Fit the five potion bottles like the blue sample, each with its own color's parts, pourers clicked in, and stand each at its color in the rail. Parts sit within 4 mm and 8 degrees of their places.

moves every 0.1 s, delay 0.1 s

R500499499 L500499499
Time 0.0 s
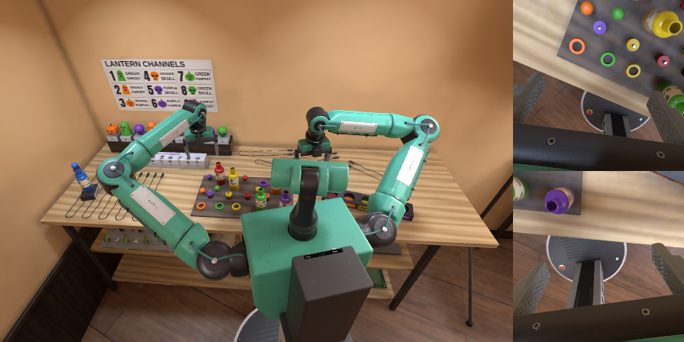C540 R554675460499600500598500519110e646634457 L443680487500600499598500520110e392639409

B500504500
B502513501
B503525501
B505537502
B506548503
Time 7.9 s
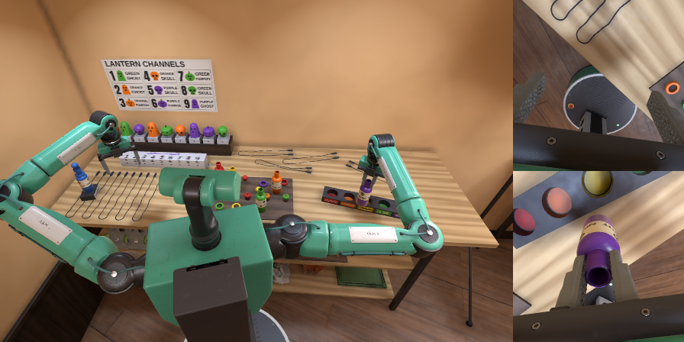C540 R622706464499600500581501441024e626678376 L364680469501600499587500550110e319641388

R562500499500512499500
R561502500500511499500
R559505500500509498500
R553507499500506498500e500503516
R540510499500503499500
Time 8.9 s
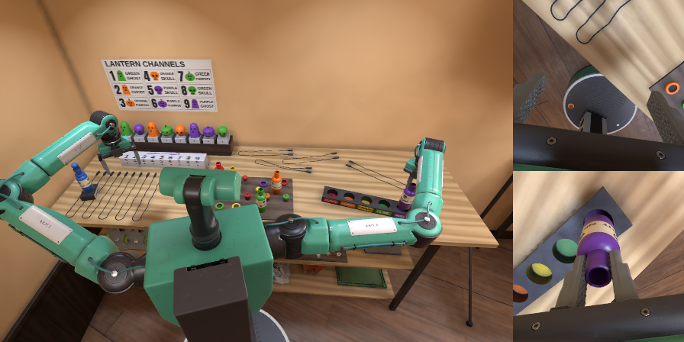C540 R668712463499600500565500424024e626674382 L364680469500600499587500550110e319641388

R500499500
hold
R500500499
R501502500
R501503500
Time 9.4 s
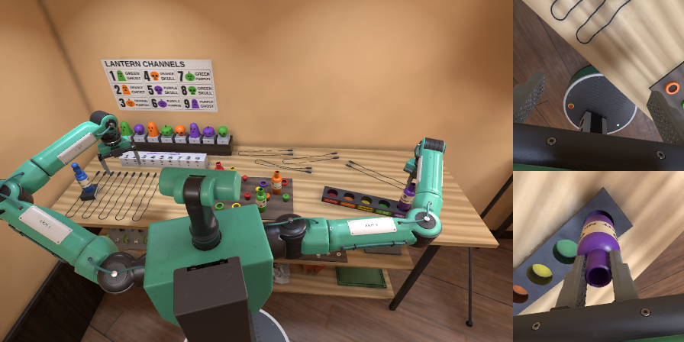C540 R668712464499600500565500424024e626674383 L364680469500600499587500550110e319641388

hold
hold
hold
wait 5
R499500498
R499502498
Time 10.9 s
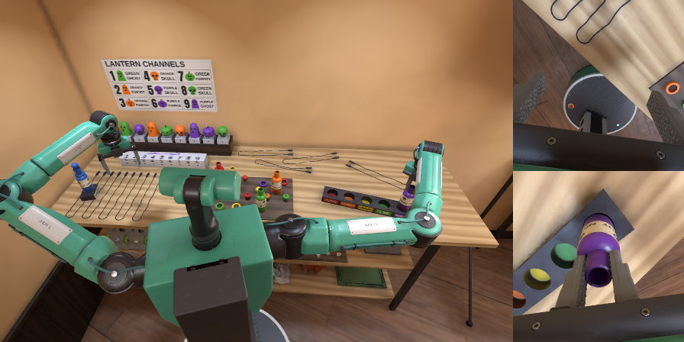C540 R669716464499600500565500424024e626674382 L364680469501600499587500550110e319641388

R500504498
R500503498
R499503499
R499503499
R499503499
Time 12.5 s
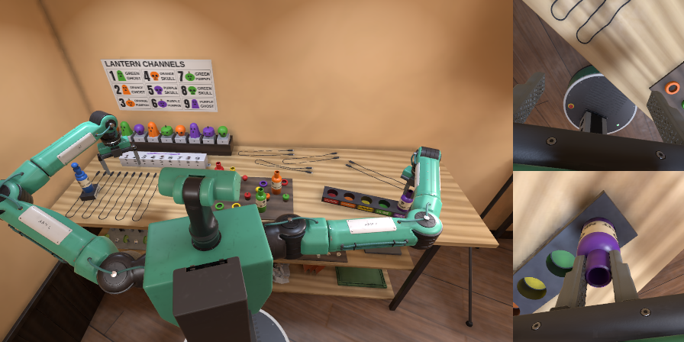C540 R669722464500600500565500424024e626674381 L364680469501600499587500550110e319641388

hold
hold
R499498499
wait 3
R499499499500500500513
hold
hold
R500498498
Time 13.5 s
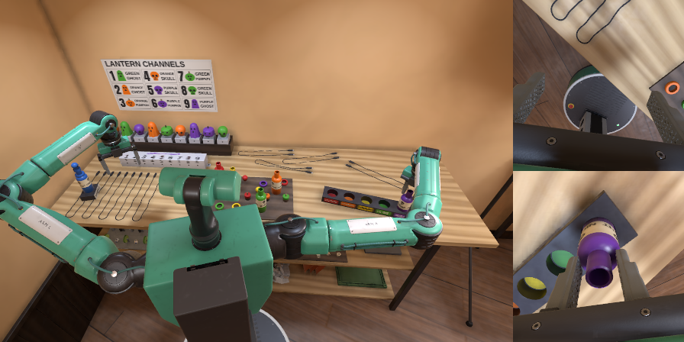C540 R669722464500600500565500424037e626674381 L364680469501600499587500550110e319641388

hold
hold
R499497499
R499486500
R498474500
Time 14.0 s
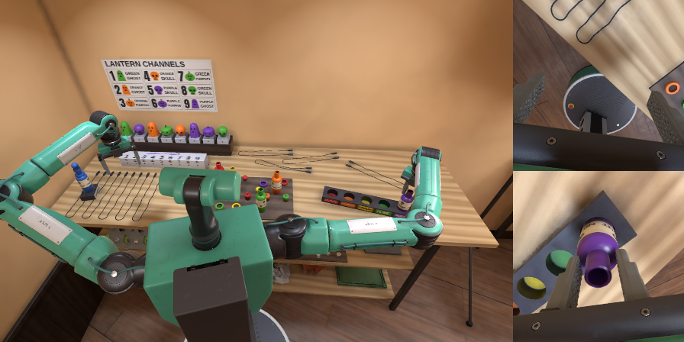C540 R669722464500600500565500424037e626674381 L364680469501600499587500550110e319641388

R495466499
R489464499500499500500
R474469500500498500500
R457476501500497500500e500502492
R445483500500495500500e500500488
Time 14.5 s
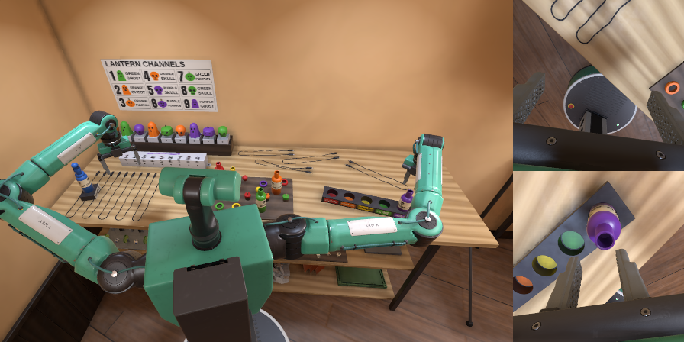C540 R663706464500600500566500425037e626673382 L364680469500600499587500550110e319641388

R440489500500493500500e499490486
R437493500500491500500e499485491
R436496501500490501506e499490495
R435498502500490501500e500498502
R436499501500490501500
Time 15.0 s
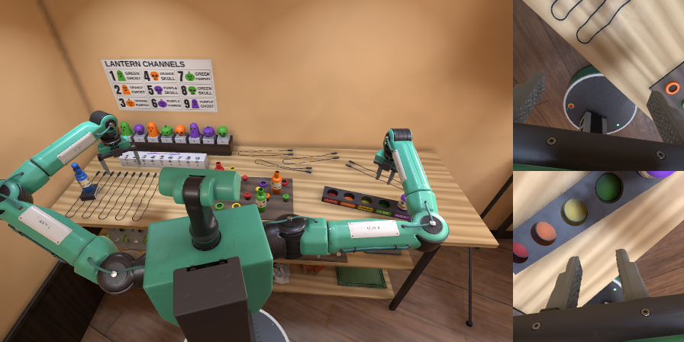C540 R632701466501600500576500434043e626669375 L364680469501600499587500550110e319641388

R436500501500490501500
R435501500500490501500
R435501501500490501500
R435501501500490501500
R436502501499490501500
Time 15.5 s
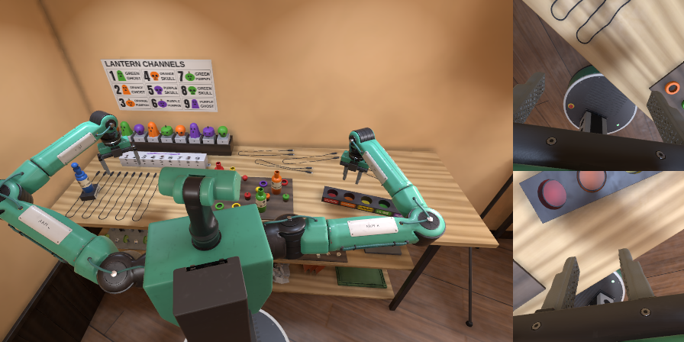C540 R594701467501600501587499451043e626671385 L364680469500600499587500550110e319641388

R436502501499490501500
R436501501500490501500
R436501501500490501500
R436502501500490501500
R436502501500490501500
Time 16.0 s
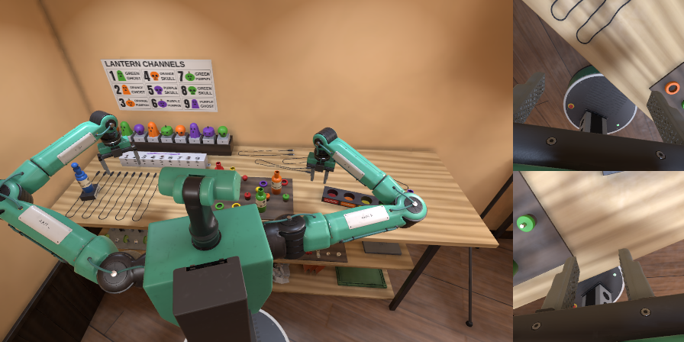C540 R563702469501600500594499466043e623676404 L364680469500600499587500550110e319641388

R437502501500490501500e474514561
R437503501500490500500e469512561
R437504501500490500500e465503558
R438506501500491501500e464493551
R441508501500493501500e464487545
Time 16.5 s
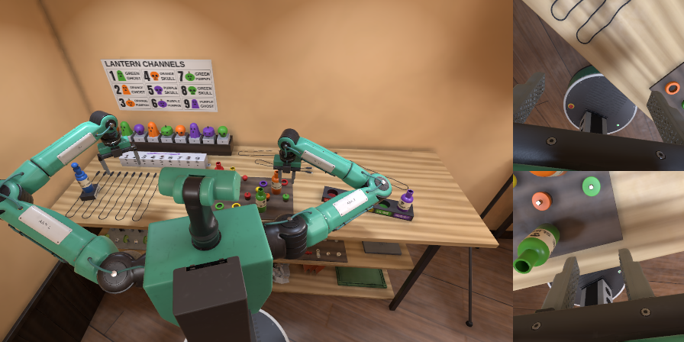C540 R529704471501600500599499485043e608682437 L364680469500600499587500550110e319641388

R447511501500496501500e465490539 L500500498
R461513501500498501500e471498528
R476515500e482504516
R490510499
hold
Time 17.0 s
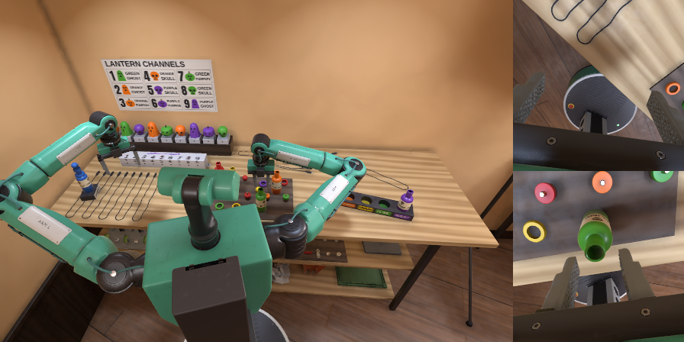C540 R504711472500600500600500492043e593679455 L363680469501600499587500550110e318641388

hold
hold
hold
hold
R501500499
R502500500
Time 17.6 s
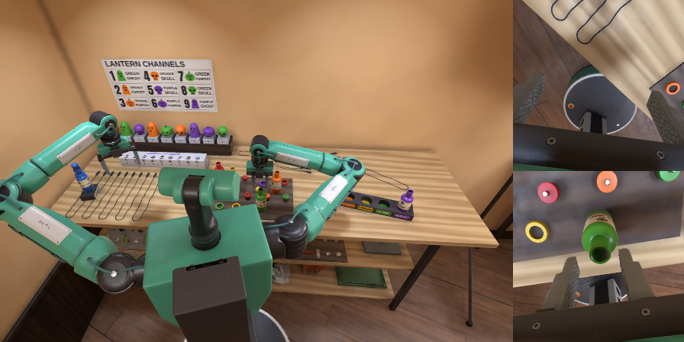C540 R504711472500600500600500492043e592679455 L363680469501600499587500550110e318641388

hold
R501500499
hold
hold
R500508498
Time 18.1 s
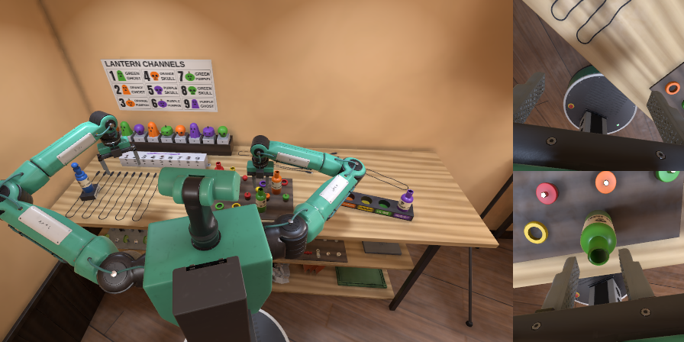C540 R504712472500600500600500492043e593680455 L363680469501600499587500550110e318641388

R500516498
R500519498
R500518499
R500514499
R500509499
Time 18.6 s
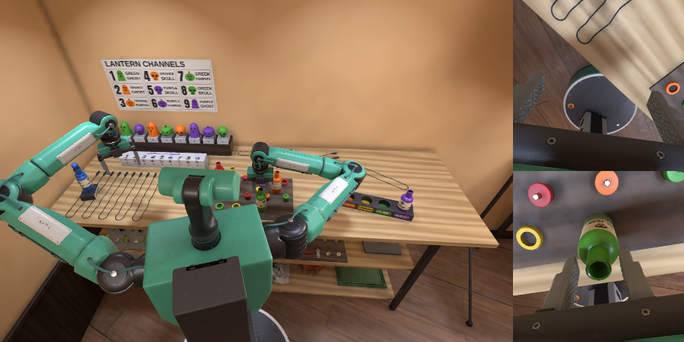C540 R504720472500600500600500492043e593683454 L363680469501600499587500550110e318641388

hold
hold
R500499499500500500460
R500500499500500500460
R501500499501500500460
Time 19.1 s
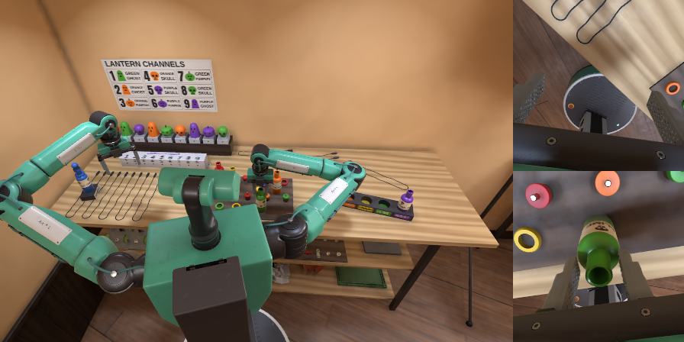C540 R504722472500600500600500492031e594684454 L363680468501600499587500550110e318641388

R501499499501500500476
hold
hold
R504488499
R510477499
R525474499500501500500
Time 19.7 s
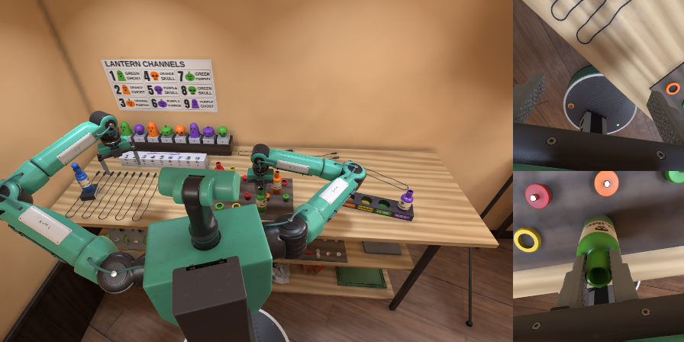C540 R505720472500600500600500492024e594683453 L363680469501600499587500550110e318641388

R542477499499503500500
R554481499500505500500
R559486499500506499500
R560490499500507499500
R560492500500508500500
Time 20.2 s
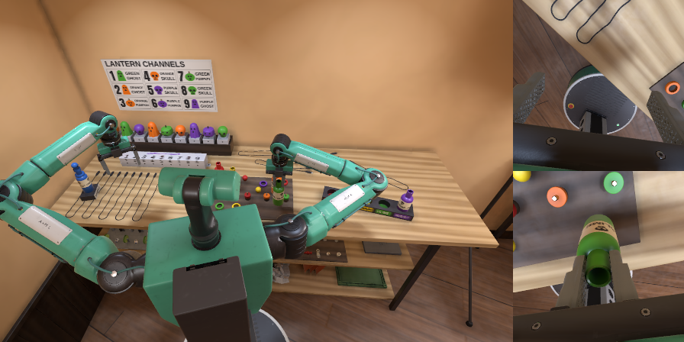C540 R527709471500600500599500485024e610679435 L364680468501600499587500550110e318641388

R561494500500508500500
R561495500500508499500
R560496499500508499500
R560497499500508499500
R561498500500507499500
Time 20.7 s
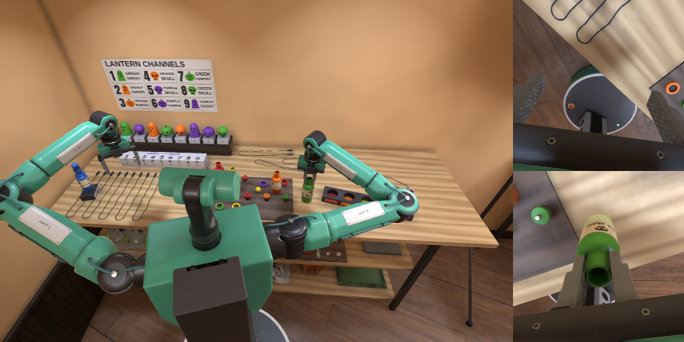C540 R561707471500600500596500471024e623677406 L364680468501600499587500550110e318641388

R561498500500507500500e507498466
R560497500501508500500e505501469
R560497500501508499500
R561498500500508499500
R561499500500508499500
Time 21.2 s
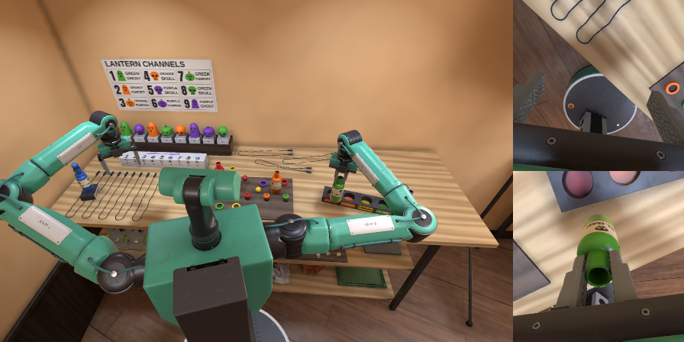C540 R594706471499600500591501458024e626676387 L364680469501600499587500550110e318641388

R560499500500508499500
R560500500500508499500e500500495
R560501500501507499500e501504499
R559503500501507499500
R555505501500505499500
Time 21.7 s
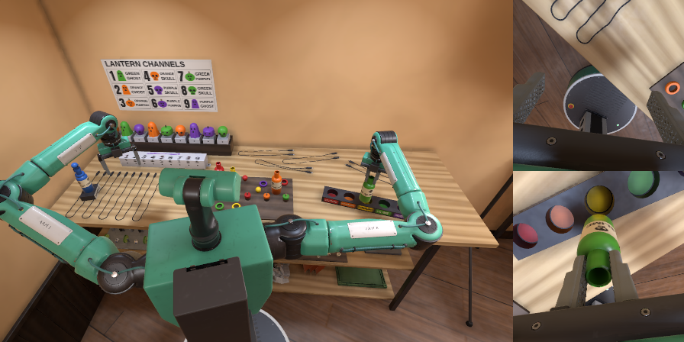C540 R628706470499600500583500445024e626676380 L364680469501600499587500550110e319641388

R548509500500503499500
R532512501
R517514501
R506509500
hold
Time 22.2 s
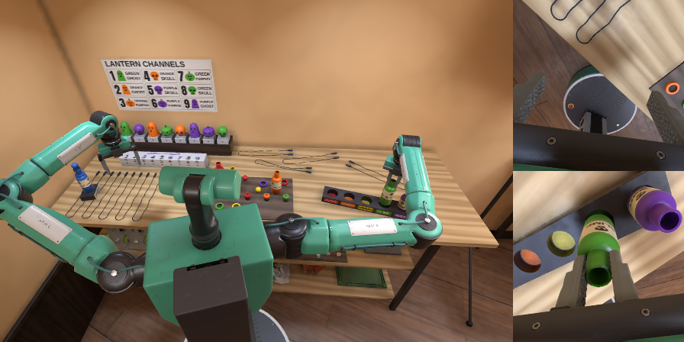C540 R650712470500600500580500441024e626675382 L364680469500600499587500550110e318641388

hold
hold
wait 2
R498498500
hold
R498498499
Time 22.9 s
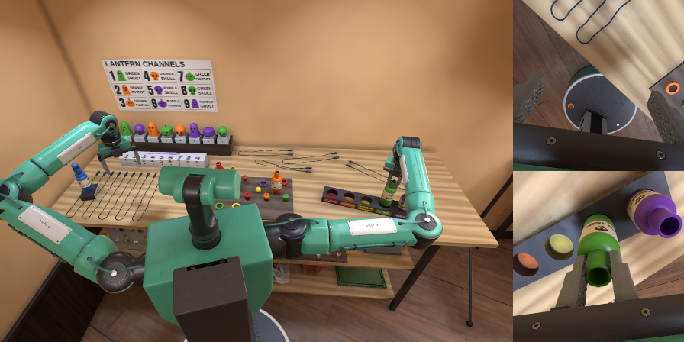C540 R650713471500600500580500441024e626675382 L364680469500600499587500550110e318641388

hold
hold
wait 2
R500501498
R500502498
R500503498
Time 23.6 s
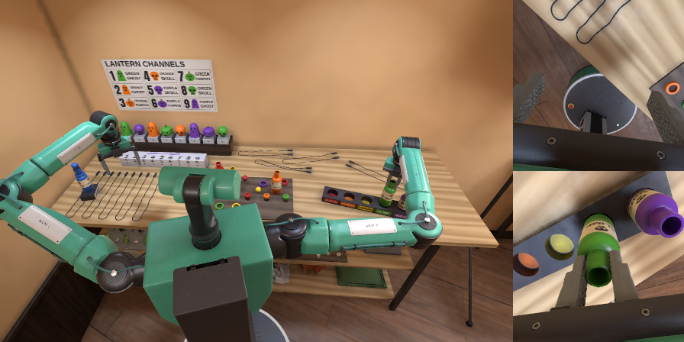C540 R650714470500600500580500441024e626675382 L364680469501600499587500550110e318641388

R499503499
R499503499
R499503499
R499504498
R499504498
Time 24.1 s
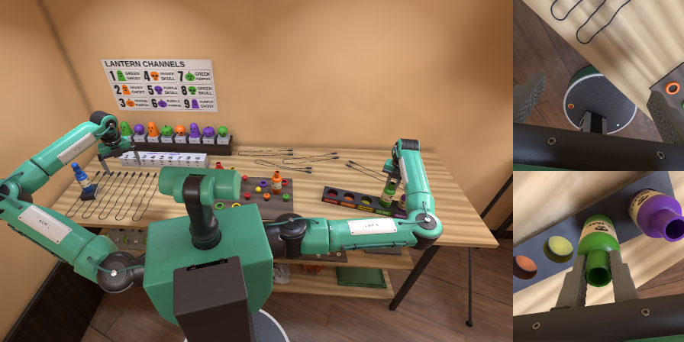C540 R650717471500600500580500441024e626675381 L364680469501600499587500550110e318641388

R499503499
R499503499
R499503499
R500503499
R500504499
